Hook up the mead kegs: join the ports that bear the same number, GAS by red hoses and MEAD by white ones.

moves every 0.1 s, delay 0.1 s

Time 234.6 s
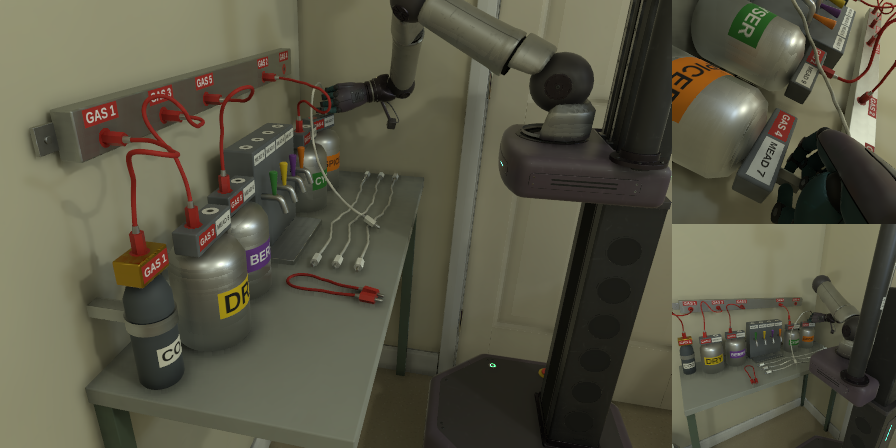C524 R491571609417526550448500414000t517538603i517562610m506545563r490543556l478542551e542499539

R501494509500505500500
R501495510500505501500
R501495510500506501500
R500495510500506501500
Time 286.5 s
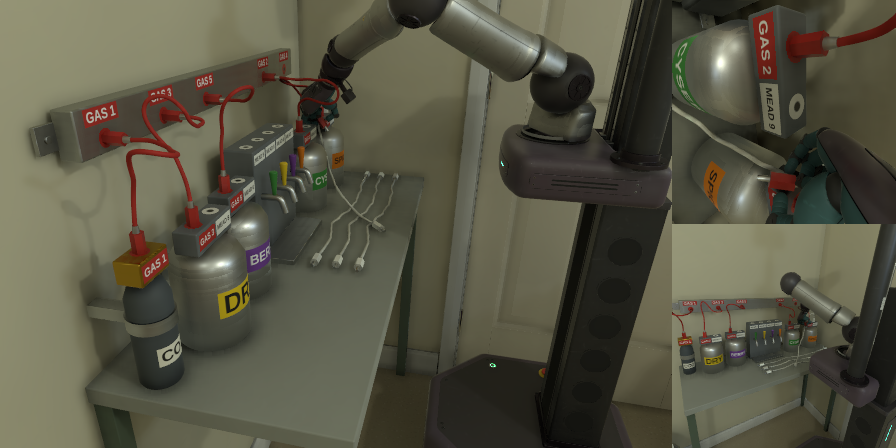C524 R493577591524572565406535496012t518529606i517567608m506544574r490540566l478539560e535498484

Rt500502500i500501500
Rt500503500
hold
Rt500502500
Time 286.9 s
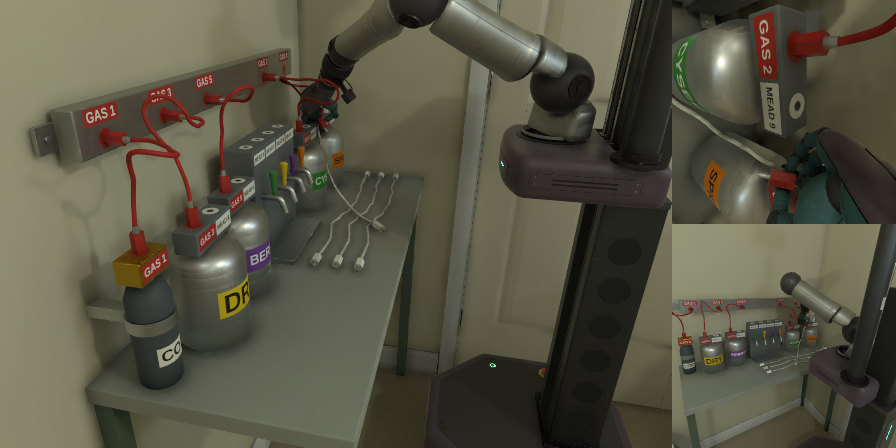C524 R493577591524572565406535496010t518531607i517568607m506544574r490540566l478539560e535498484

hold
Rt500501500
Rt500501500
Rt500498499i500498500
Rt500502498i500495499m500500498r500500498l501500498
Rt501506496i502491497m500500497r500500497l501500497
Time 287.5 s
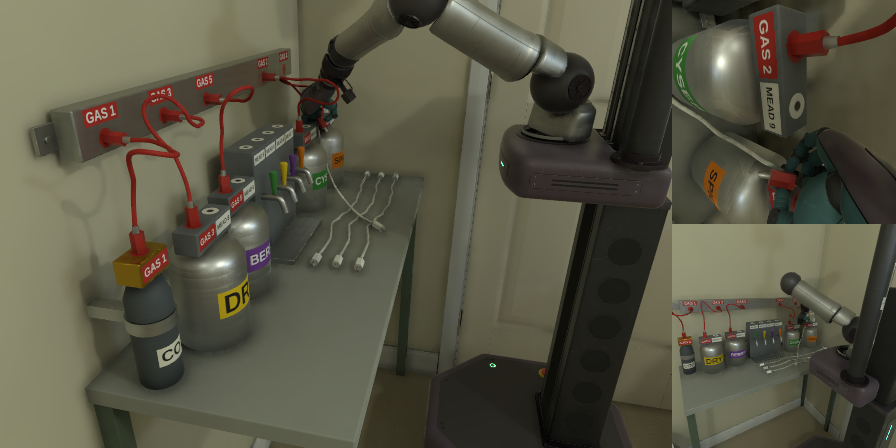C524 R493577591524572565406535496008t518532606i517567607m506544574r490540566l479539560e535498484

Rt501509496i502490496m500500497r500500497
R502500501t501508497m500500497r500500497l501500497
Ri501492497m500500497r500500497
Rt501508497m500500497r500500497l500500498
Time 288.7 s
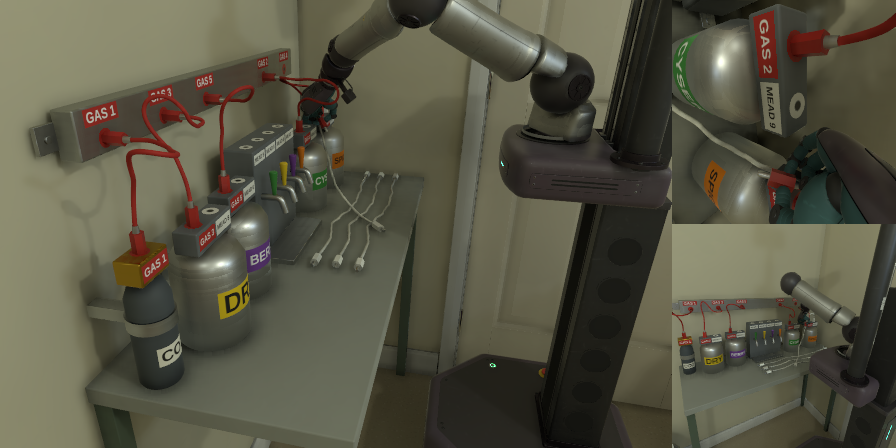C524 R493577591524572565406535496003t518536606i518562606m506545563r490541557l479541552e535498484

R507489497r500501499l500501499
R510483495
R511480494
R510482494
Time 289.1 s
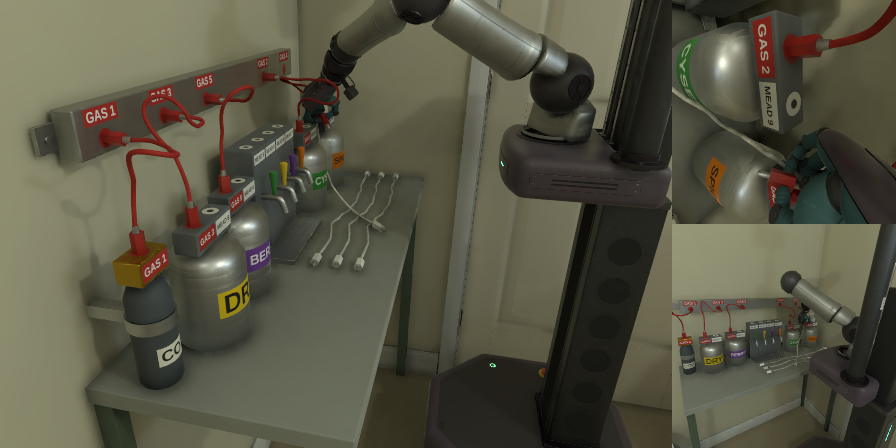C524 R495574590524572565406535496003t518536606i519562606m506545563r490542556l478542551e536496483

R507488496
hold
R502497500
hold
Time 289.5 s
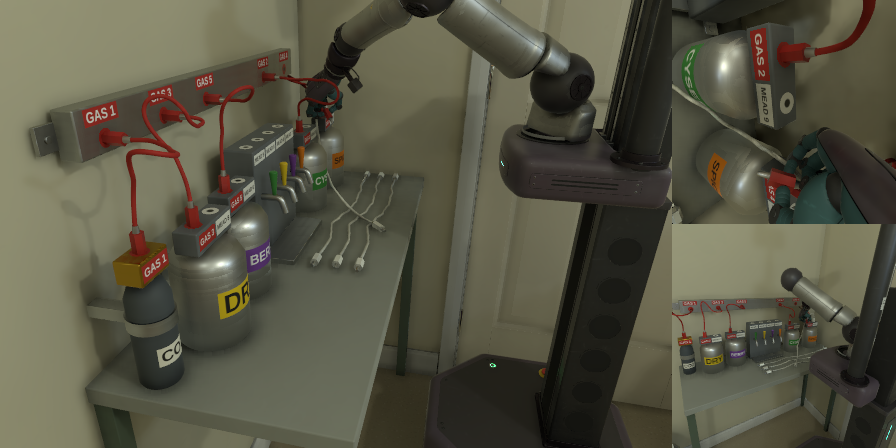C524 R497570589524572565406535496003t518536606i519562606m506545563r490542556l478542551e538494481

hold
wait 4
R503496500500503504500t501512494i501489495r500501500
R505493498501507509500t502518489i503483491l500500501
R507488496501511514500t503520487i504481489
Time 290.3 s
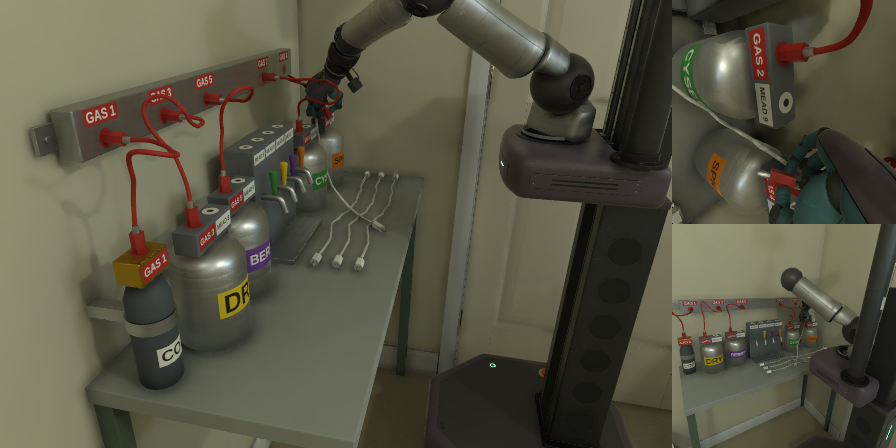C524 R497570589524573564406533497002t518536606i518562606m506545563r490543556l478542551e538494481

R508485495501514517500t503520487
R508484494501515519500l501500500
R509484494502516520500
R509484494502517521500
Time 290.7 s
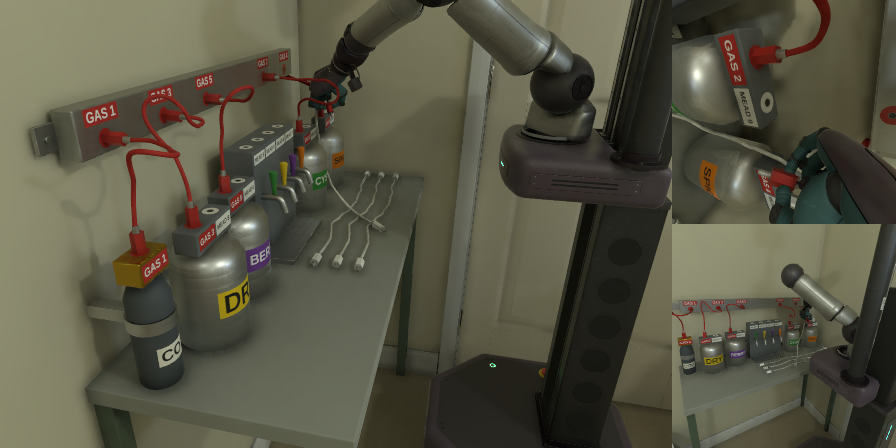C524 R498566587520576562402516511001t518537605i518561606m506545563r490543556l478542551e542490477

R510483494502517521500
R510483494502517521500
R510483494502517520500e510503476
R509484494502517520500
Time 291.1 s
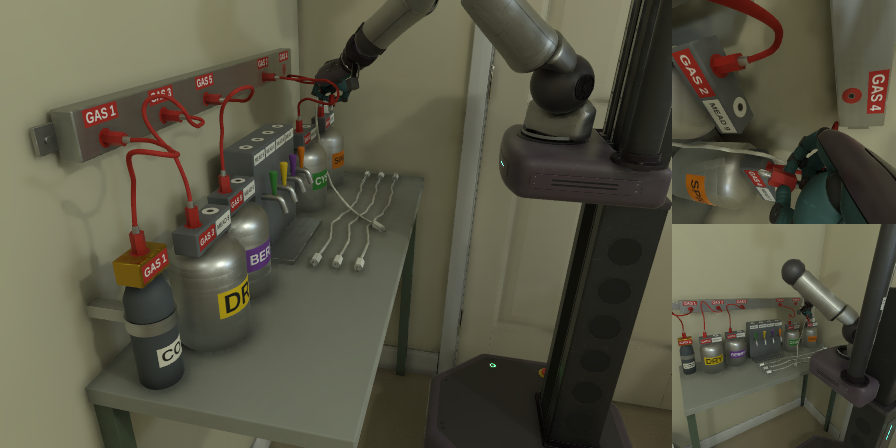C524 R501561585513578561404494529001t518537605i518561606m506545563r490543556l478542551e547486472

R509484493502516520500
R509484494501517520500
R508484494500517520500
R506486496497518518500
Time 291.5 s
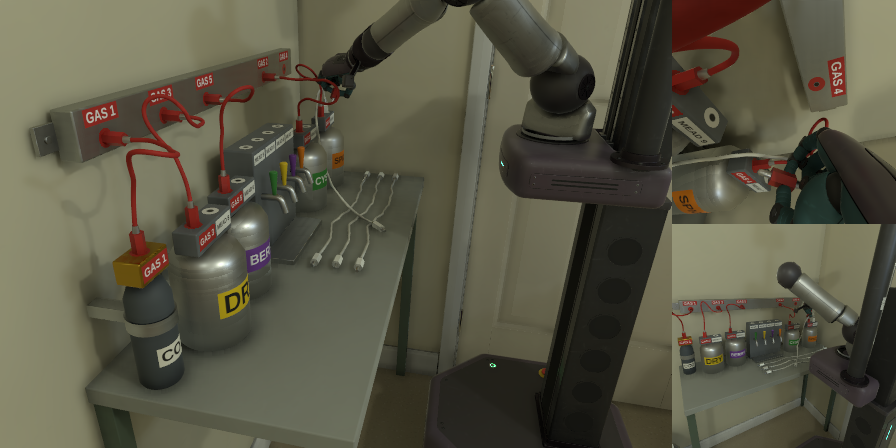C524 R503556582508579561414474545001t518537605i518561606m506545563r490543556l478542551e549489463

R505489497494518517500
R502491498491518515500
R501492499489518514500
R500492500488519513500
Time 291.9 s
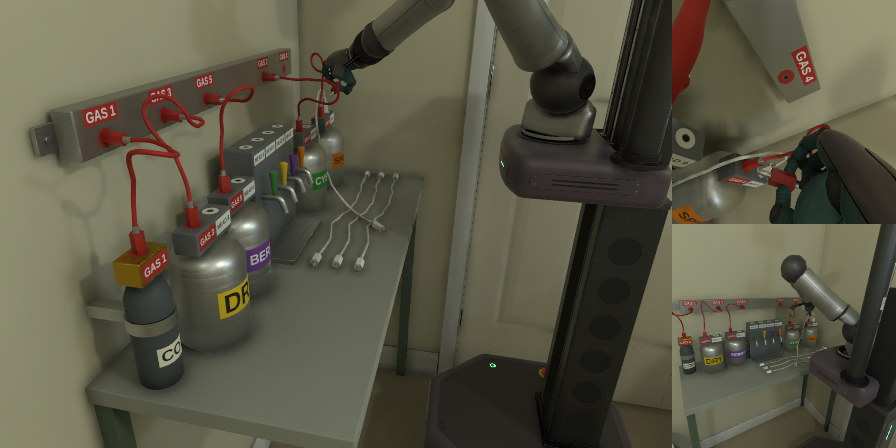C524 R503553581504583555430463561001t518537605i518561606m506545563r490543556l478542551e554483463

R499492499487519513500
R499492499487519513500
R499492499486518513500
R500492499486518513500
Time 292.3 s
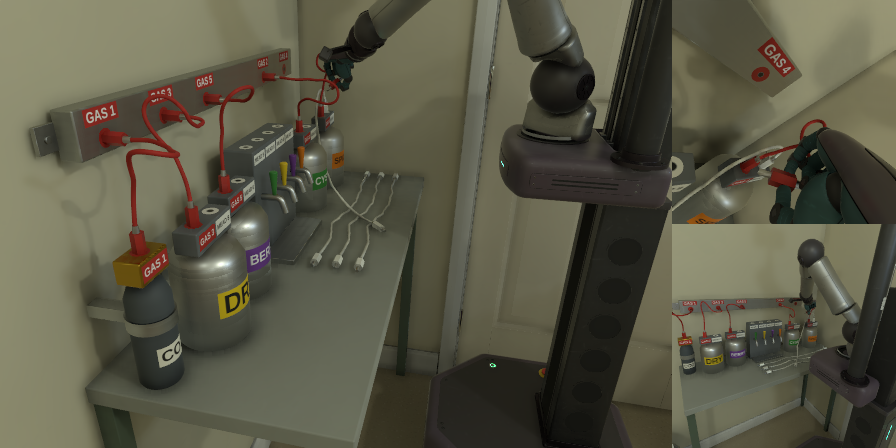C524 R503551580502590543450464578001t518537605i518561606m506545563r490543556l478542551e563469476

R499492499486518513500
R500493499486519513500
R499493499486519513500
R499494499485518512500
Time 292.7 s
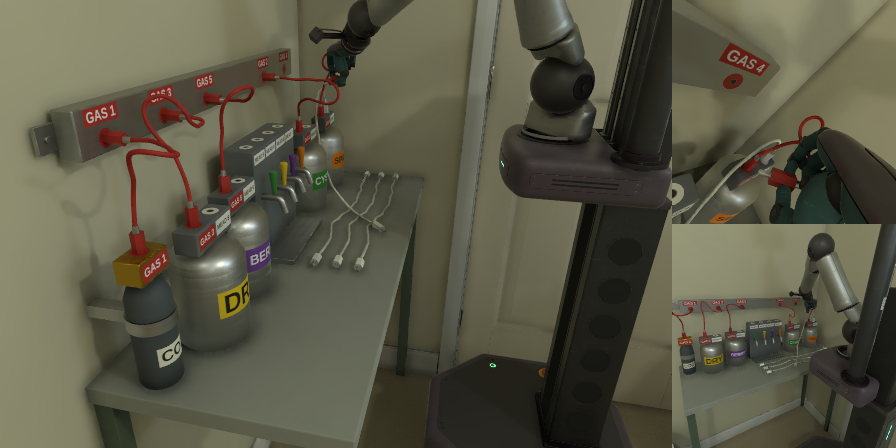C524 R502549579496595530471470591001t518537605i518561606m506545563r490543556l478542551e568463484

R499494499483516510500
R499495499481514509500
R498495499479512507500
R498495498477511507500
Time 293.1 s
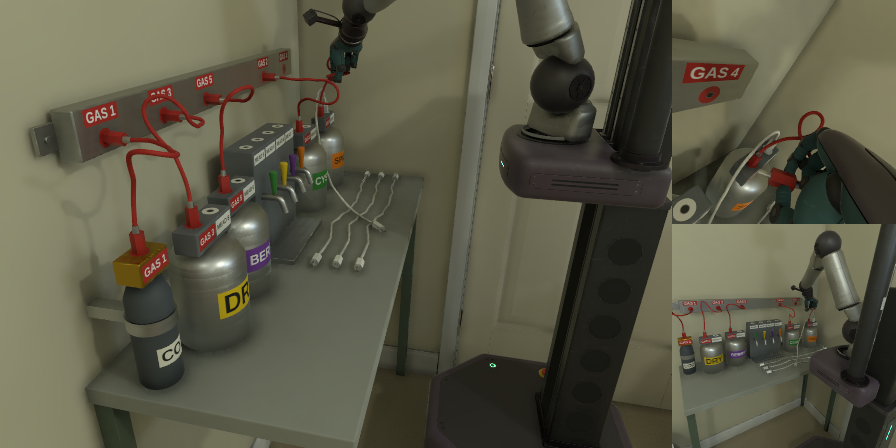C524 R501548578488598514490485598001t518537605i518561606m506545563r490543556l478542551e571460491

R498496498477511506500
R498496498476511507500
R498496498476511506500
R498496498476510506500
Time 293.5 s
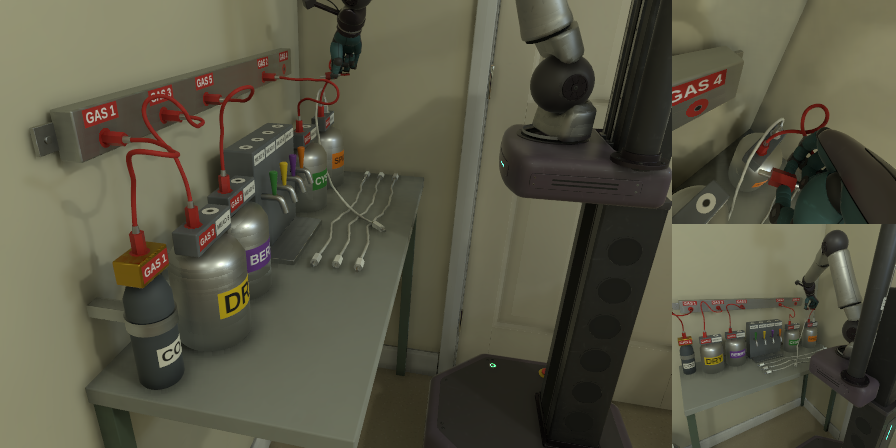C524 R500547577481598492503509600001t518537605i518561606m506545563r490543556l478542551e573458500

R498496498476510506500
R498496498477510507500
R498496498477511507500
R498496498477511506500
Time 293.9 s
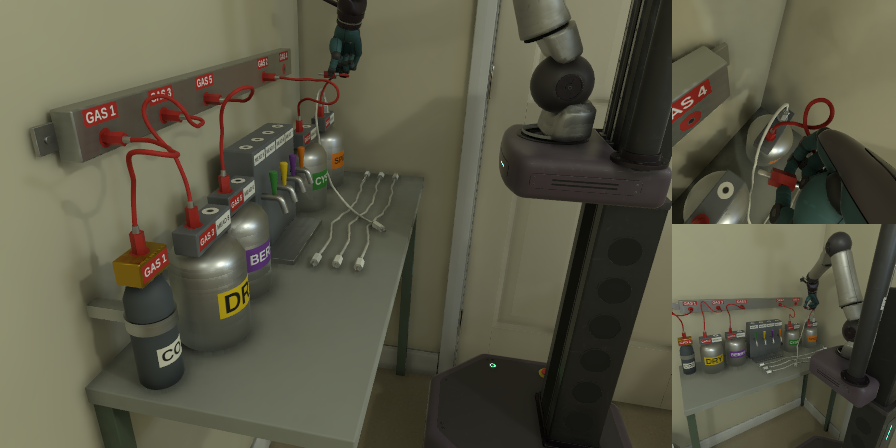C524 R498546575472592471512534593001t518537605i518561606m506545563r490543556l478542551e574458507

R498496498476511506500
R498496499476511506500
R498496499476511507500
R498496498477510507500
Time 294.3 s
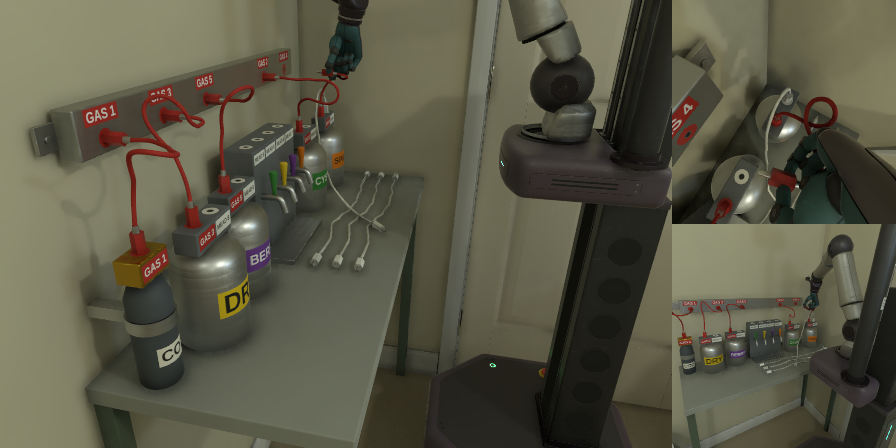C524 R497544574462580453519556580001t518537605i518561606m506545563r490543556l478542551e573459514

R498497498478510506500
R499497498481508505500
R499497499486507504500
R500498499491504503500
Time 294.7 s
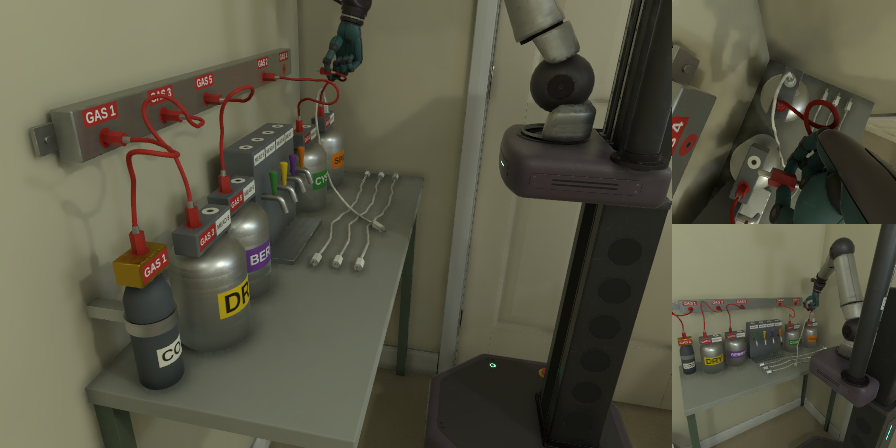C524 R495543573452565441522574564001t518537605i518561606m506545563r490543556l478542551e572461520

hold
hold
hold
hold
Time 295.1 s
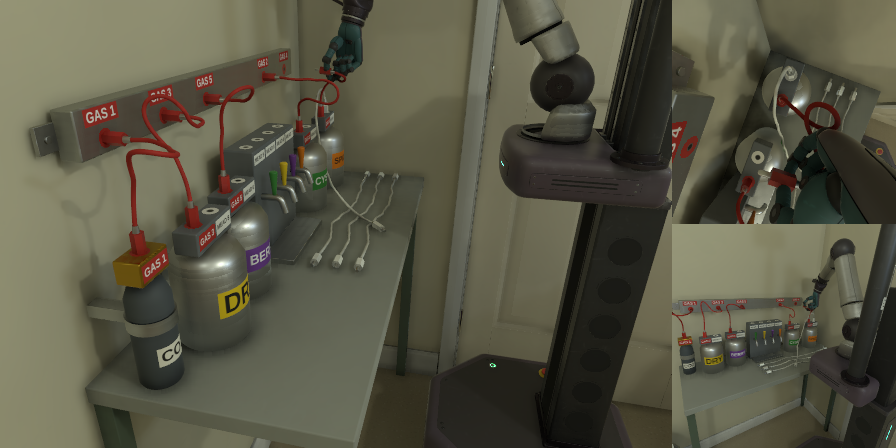C524 R495543573449561439522578559001t518537605i518561606m506545563r490543556l478542551e572461522

hold
hold
hold
R502500499
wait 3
R494499501500500499500
R486499503
